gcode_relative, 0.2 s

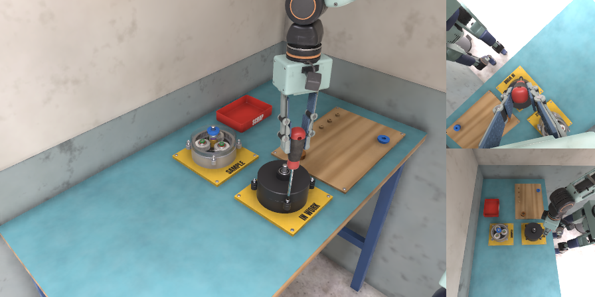R 445 135 1097, -7 5 -100, 45 89 2, 33. Base. Camera 83 720 1583, 56 -57 -60, -72 -70 -1

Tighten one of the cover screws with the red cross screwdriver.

G91 G1 X-0.8 Y0.1 Z0.3 A-1.4 B-2.9 C0.2 S0.0
